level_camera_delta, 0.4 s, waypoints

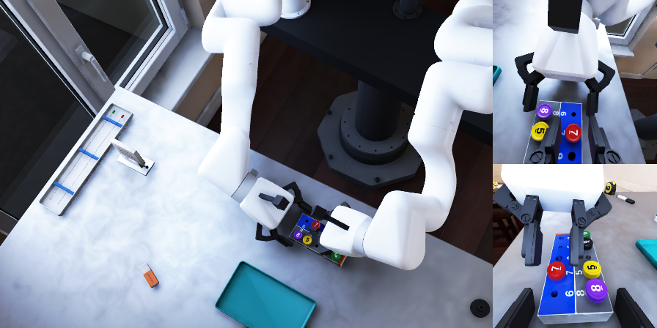R -52 1282 398, 77 39 -51, -56 0 -83, 89. L 2 1240 388, -63 64 44, 49 -11 87, 33. Camera 1307, -13 91 40, 99 14 0

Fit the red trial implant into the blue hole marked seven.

R469470527500500501500 L518453497500499500500
